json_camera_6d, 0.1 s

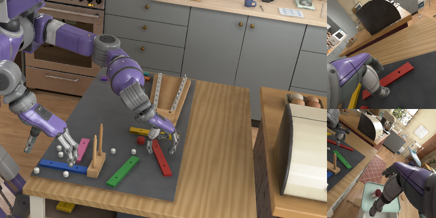R -279 109 1142, -12 87 48, 98 17 -7, 96, tips 15 -12 123, 21 106 124, 4 106 125, -13 107 122. L -9 134 1525, -12 87 47, -96 2 -27, 54, tips 15 -12 124, 24 -81 126, 6 -82 125, -10 -40 66. Base. Camera 1767, 12 -87 -48
{"right": {"position": [-0.279, 0.109, 1.142], "rotation": [0.141, -0.460, 0.877, 0.983, 0.169, -0.069], "gripper": 0.096, "thumb": [0.015, -0.012, 0.123], "index": [0.021, 0.106, 0.124], "middle": [0.004, 0.106, 0.125], "ring": [-0.013, 0.107, 0.122]}, "left": {"position": [-0.009, 0.134, 1.525], "rotation": [0.247, 0.486, -0.838, -0.962, 0.020, -0.272], "gripper": 0.054, "thumb": [0.015, -0.012, 0.124], "index": [0.024, -0.081, 0.126], "middle": [0.006, -0.082, 0.125], "ring": [-0.010, -0.040, 0.066]}, "base": [0.000, 0.000, 0.000]}

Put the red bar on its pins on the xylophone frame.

{"right": {"position": [-0.279, 0.109, 1.142], "rotation": [0.141, -0.460, 0.877, 0.983, 0.169, -0.069], "gripper": 0.096, "thumb": [0.015, -0.012, 0.123], "index": [0.021, 0.106, 0.124], "middle": [0.004, 0.106, 0.125], "ring": [-0.013, 0.107, 0.122]}, "left": {"position": [-0.010, 0.140, 1.528], "rotation": [0.246, 0.486, -0.838, -0.962, 0.020, -0.271], "gripper": 0.054, "thumb": [0.015, -0.012, 0.124], "index": [0.024, -0.081, 0.126], "middle": [0.006, -0.082, 0.125], "ring": [-0.010, -0.040, 0.066]}, "base": [0.000, 0.000, 0.000]}
